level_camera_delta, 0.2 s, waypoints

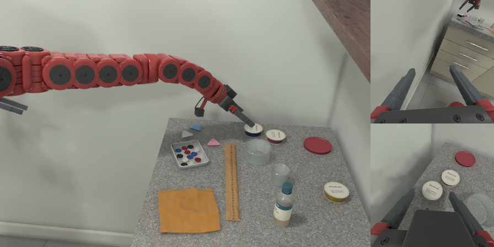R 196 625 1016, 68 70 21, 28 1 -96, 80. L -626 689 1177, 89 44 5, 22 -34 -91, 80. Camera 696, 0 54 84, 100 0 0

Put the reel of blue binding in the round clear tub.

R500500499500500500500 L500499500500500500500
